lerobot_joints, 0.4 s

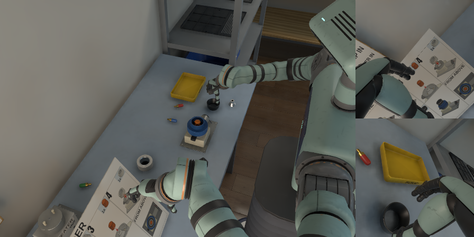R joints 19 49 -25 119 60 -128 130, 427 -333 75, 0 0 -100, 67 -74 0, 64, tips 13 3 105, 20 79 106, 5 79 105. L joints -7 111 22 132 102 -70 74, 382 325 309, 0 0 -100, -100 0 0, 81, tips 13 10 103, 18 -89 104, 3 -90 105. Torso joints 314. Base. Camera 168 637 990, 28 -63 -73, -93 -37 -4
{"right_j1.pos": 19.2, "right_j2.pos": 49.1, "right_j3.pos": -25.5, "right_j4.pos": 119.2, "right_j5.pos": 60.4, "right_j6.pos": -127.9, "right_j7.pos": 129.6, "right_grip.pos": 79, "right_thumb_x.pos": 13.1, "right_thumb_y.pos": 2.5, "right_thumb_z.pos": 105.2, "right_index_x.pos": 20.1, "right_index_y.pos": 79.5, "right_index_z.pos": 105.9, "right_middle_x.pos": 4.9, "right_middle_y.pos": 78.5, "right_middle_z.pos": 105.4, "left_j1.pos": -6.9, "left_j2.pos": 110.5, "left_j3.pos": 21.8, "left_j4.pos": 132.2, "left_j5.pos": 102.3, "left_j6.pos": -70.1, "left_j7.pos": 73.7, "left_grip.pos": 100, "left_thumb_x.pos": 12.7, "left_thumb_y.pos": 10.3, "left_thumb_z.pos": 103.3, "left_index_x.pos": 17.8, "left_index_y.pos": -89.0, "left_index_z.pos": 104.3, "left_middle_x.pos": 3.5, "left_middle_y.pos": -89.5, "left_middle_z.pos": 105.3, "t1.pos": 314.1, "forward.pos": 0.0, "left.pos": 0.0, "turn_left.pos": 0.0}

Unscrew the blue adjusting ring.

{"right_j1.pos": 27.4, "right_j2.pos": 43.1, "right_j3.pos": -28.4, "right_j4.pos": 124.6, "right_j5.pos": 73.1, "right_j6.pos": -145.2, "right_j7.pos": 136.7, "right_grip.pos": 85, "right_thumb_x.pos": 13.1, "right_thumb_y.pos": -1.5, "right_thumb_z.pos": 104.2, "right_index_x.pos": 20.1, "right_index_y.pos": 79.5, "right_index_z.pos": 104.9, "right_middle_x.pos": 4.9, "right_middle_y.pos": 79.2, "right_middle_z.pos": 105.4, "left_j1.pos": -7.0, "left_j2.pos": 110.6, "left_j3.pos": 21.6, "left_j4.pos": 132.2, "left_j5.pos": 102.0, "left_j6.pos": -69.8, "left_j7.pos": 73.7, "left_grip.pos": 100, "left_thumb_x.pos": 12.7, "left_thumb_y.pos": 10.3, "left_thumb_z.pos": 103.3, "left_index_x.pos": 17.8, "left_index_y.pos": -89.0, "left_index_z.pos": 104.3, "left_middle_x.pos": 3.5, "left_middle_y.pos": -89.5, "left_middle_z.pos": 105.3, "t1.pos": 315.0, "forward.pos": 0.1, "left.pos": 0.2, "turn_left.pos": 0.0}
